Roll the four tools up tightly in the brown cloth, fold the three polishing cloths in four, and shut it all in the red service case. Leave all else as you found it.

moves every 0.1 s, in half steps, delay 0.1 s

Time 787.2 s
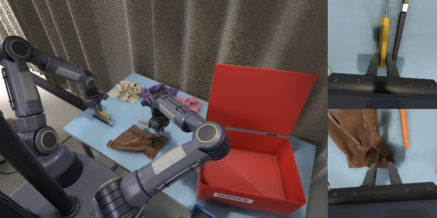C546 R498701405500600500553500585026e537625340 L411714451500600500447500415016e368599418

L500512498
L500506500
hold
L500500498
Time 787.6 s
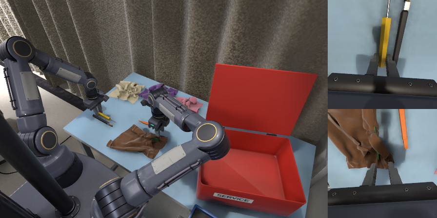C546 R498702406500600500553500585026e537626340 L411717451500600500447500415016e368600420

R500498498
hold
hold
L500498498500500500505
L500498498500500500510
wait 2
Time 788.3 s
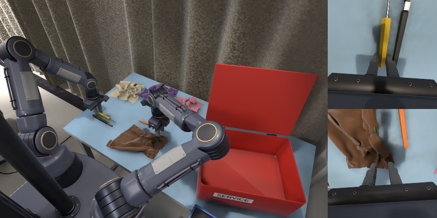C546 R498702406500600500553500585026e537626340 L411717451500600500447500415016e368600420

hold
hold
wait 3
R500500498500500500496 L500494498500500500497
L500490498
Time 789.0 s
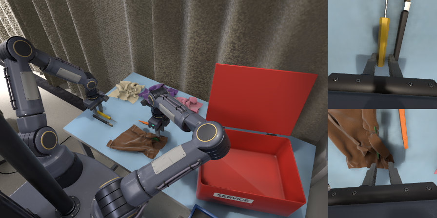C546 R498702406500600500553500585026e537626340 L411717451500600500447500415026e368600419

R497502496500500500495 L502480500502502500495
R497504494500500500495 L504474497
R497506494 L507470495500500500495
R497506496 L513470492500500500495
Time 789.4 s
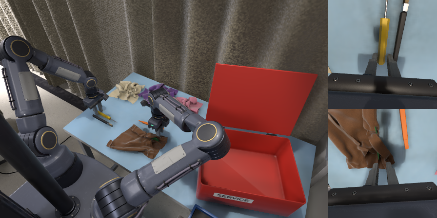C546 R497702405500600500553500585017e537626341 L412713451500600500446500416018e367598417

R497506496 L527474483500500500496
R497506494 L546482472500500500495
R497506494 L563486463e524502508
R497506496 L572490457500500500497
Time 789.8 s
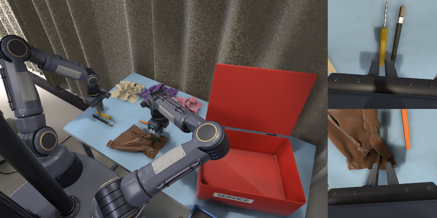C546 R497704405500600500553500584017e537626341 L419708447500600501446500416011e370596416

R498506498 L577492454
R497506496 L577494454
R497506496 L579492454
R497506496 L577492454500500500497
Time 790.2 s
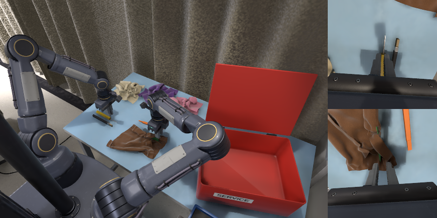C546 R496705405500600500553500585017e537627341 L434707438500600501446500416006e379597418

R498506498 L577492454
R495506497 L573494455
R495506497 L568498462
R497508496 L557506466
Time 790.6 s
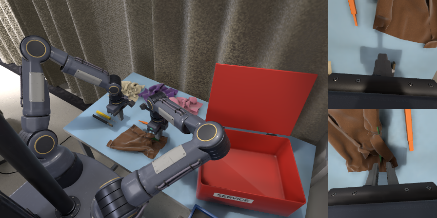C546 R496707404500600500553500585017e538627342 L450705429500600501446500416000e391599419

R498510498 L546516474
R496510499 L533522480
R496510499 L524522488
R497510496 L515520491
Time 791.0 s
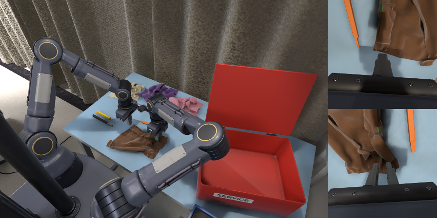C546 R496709404500600500553500584017e538628342 L459709424499600500446500416000e399602421

R499510496e504512501 L507518495
R498508498e505514503 L502516498
R498506500 L500510498
L498506498
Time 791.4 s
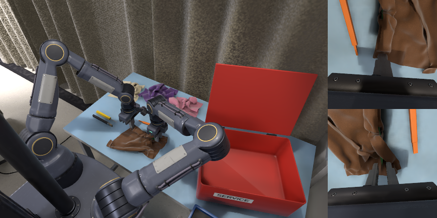C546 R496711404500600500553500585017e538630343 L461713424500600500446500416000e401603422

hold
R500500498
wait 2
R498498498
hold
R495500497 L500500500
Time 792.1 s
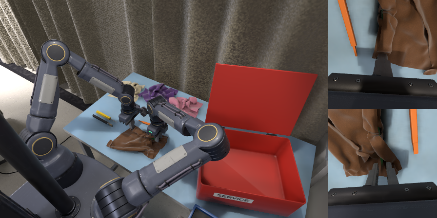C546 R496712404500600500553500585017e538630343 L461713424500600500446500416000e402603422

R493502493 L500504500
R493504493
R495506495 L500504500500500498500
R495510497 L500504500
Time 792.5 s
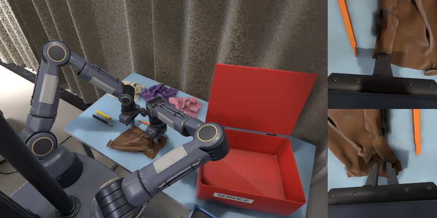C546 R495713403500600500554500584017e538630343 L461714424500600500446500416000e402604422

R498512498 L498504498
R498510500 L498502498
R498508498 L498502498
R498506498
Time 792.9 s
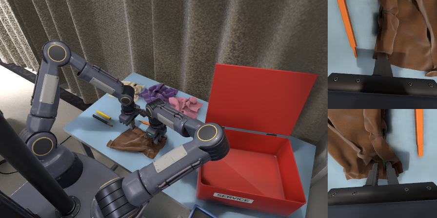C546 R494715403500600500553500585017e539631343 L461715424501600500446501416000e402604422

hold
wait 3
L500500498
L500502498
hold
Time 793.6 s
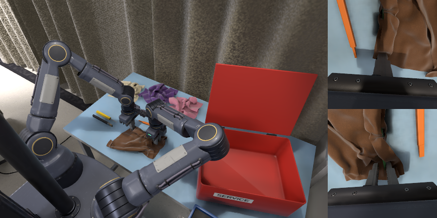C546 R494715403500600500553500585017e539632344 L461715424501600500446500416000e402604423

L498502498
L498502498
hold
hold
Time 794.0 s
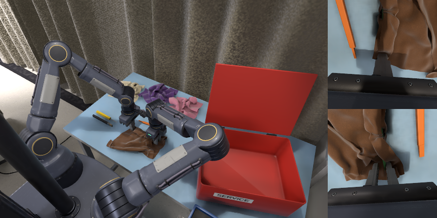C546 R494715403500600500553500585017e539632344 L461716424501600500446500416000e402605423

L498500500
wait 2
L500500498
R500498498502500500493
R500498500
hold
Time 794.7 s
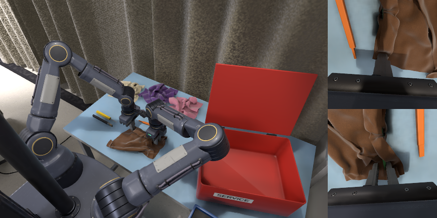C546 R494715403500600500553500585010e539631343 L461716424501600500446500416000e403605423

R500498502500498500497
R502498502
R503500504500500500497
hold
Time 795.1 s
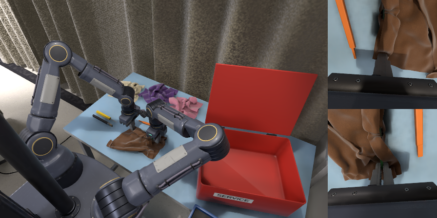C546 R495715404500600500553500585003e539632343 L461716424501600500446500416000e403605423

R500498502
hold
hold
hold
hold
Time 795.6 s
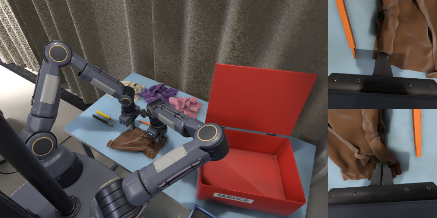C546 R495715404500600500553500585003e539632344 L461716424501600500446500416000e403605423

R500500498
R503500495
R507498493
R509498492
R509498492
R509498492
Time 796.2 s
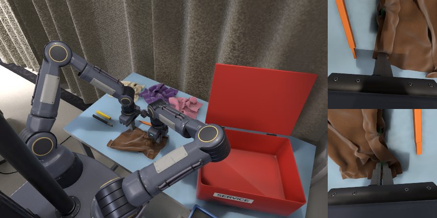C546 R496715403500600500553500585003e539631342 L461716424501600500446501416000e403605423

R509496492
R509496492
R509498492
R508498490
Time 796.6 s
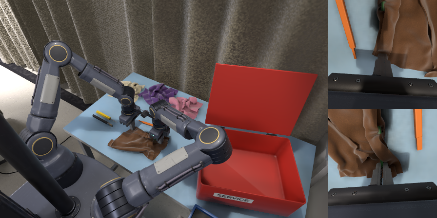C546 R499715402500600500553500585003e540631340 L461716424501600500446500416000e403605423

R508498490
R509496492
R509498492e505506493
R509498492
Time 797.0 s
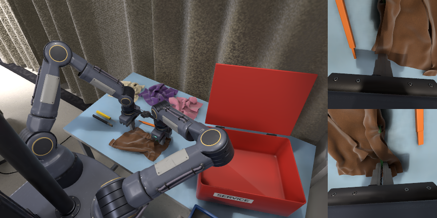C546 R501715400500600500553500585003e541630337 L461716424501600500446500416000e403605423

R507498493
R505496495
R503496495
hold
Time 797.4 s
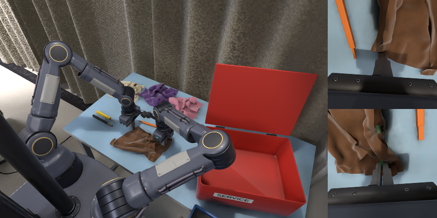C546 R503715399500600500553500585003e541630336 L461716424501600500446500416000e403605423

hold
hold
R500496498
R500492498
R500488498498502500500
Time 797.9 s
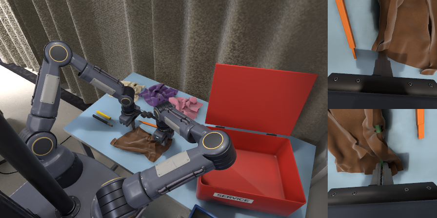C546 R503714399500600500553500585003e541630335 L461716424501600500446500416000e403605423

R498486500
R498488500
R498490498
hold
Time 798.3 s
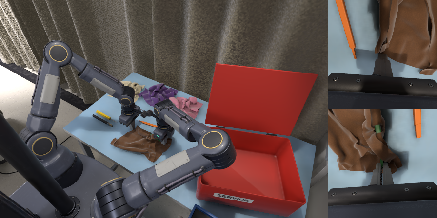C546 R503712399500600499554501584003e541629335 L461716424501600500446500416000e403605423

R500496498
hold
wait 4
L500494498
L499488496
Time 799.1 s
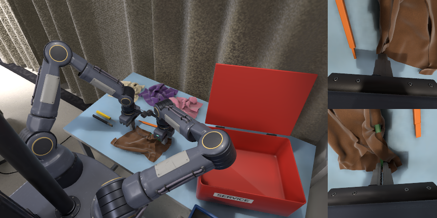C546 R503711399500600499554501584003e541629335 L461716424500600500446500416000e403605423

L501480494498498500500
L503478491
L508482488500500502500
L513488483
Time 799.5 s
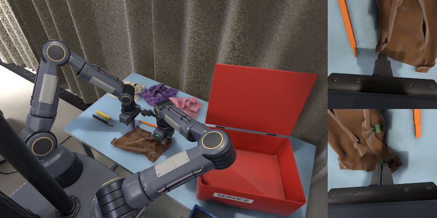C546 R503711399500600499554501584003e541629335 L462712422500600500447500415000e402603421

L517494479
L516500477
L515506481
L510510488
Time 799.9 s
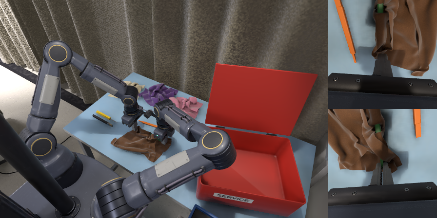C546 R503711399500600499554501584003e541629335 L466712418499600500447500415000e406603420

L503512495
L500514498
L498512498
L498508498
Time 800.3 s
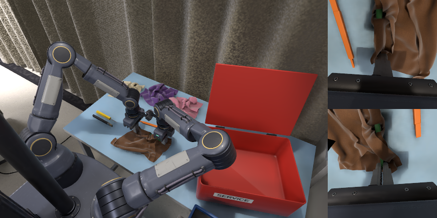C546 R503711399500600499554501584003e541629335 L467715418499600500447500415000e408605421

L498504498
hold
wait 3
L500500498
L500502498
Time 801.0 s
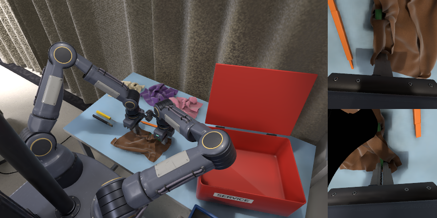C546 R503711399500600499554501584003e541629335 L467716418500600500447500415000e408605421

L498504500
L498504500
L498504498
L498504498
hold
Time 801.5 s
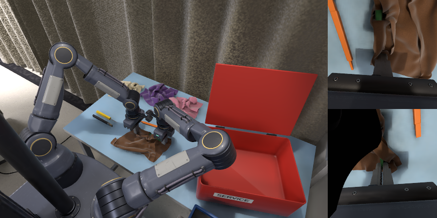C546 R503711399500600499554501584003e541629335 L467716418500600500447500415000e409605421

L498502498
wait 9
R502498498
R505498495
R509498492
R508498490
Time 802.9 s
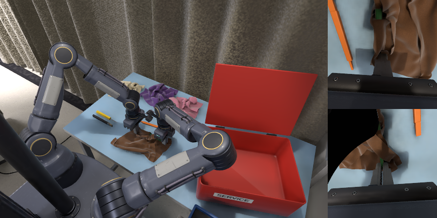C546 R504711398500600499554501584003e541628334 L467716418500600500447500415000e409605421

R508498490
R509498492
R509498492
R509498492
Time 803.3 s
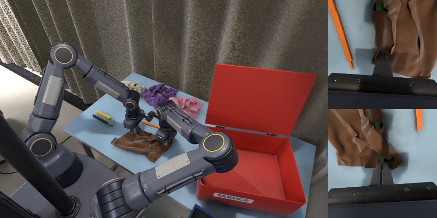C546 R506711397500600499554501584003e541628331 L467716418500600500447500415000e409605421

R509498492
R509498492
R509498492
R509498492
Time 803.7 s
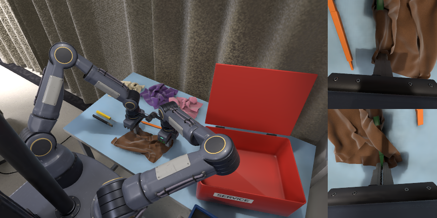C546 R508711395500600499554501584003e542627330 L467716418500600500447500415000e409605421

R509498492
R509498492
R509496492502498500500
R508496490
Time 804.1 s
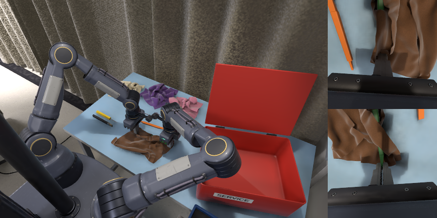C546 R510711394500600500553500585003e542627327 L467716418500600500447500415000e409605421

R508498490
R507500493
R507498493
R509498492
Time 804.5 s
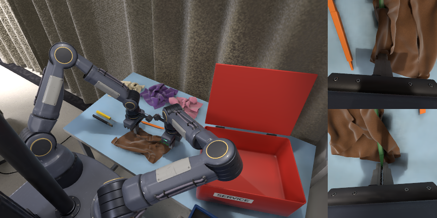C546 R512711392500600500553500585003e542626325 L467716418500600500447500415000e409605421

R509498492e504506489
R509498492
hold
hold
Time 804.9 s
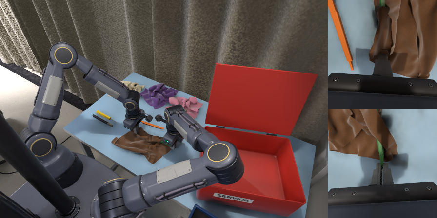C546 R514711391500600500553500585003e543627323 L467716418500600500447500415000e408605421

hold
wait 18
L496504501
hold
hold
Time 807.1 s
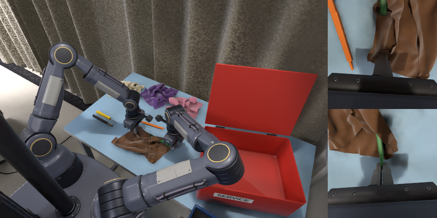C546 R514711391500600500553500585003e543627323 L467716418500600500447500415000e408605421

L494504501
L489504504
L483504507
L481504509
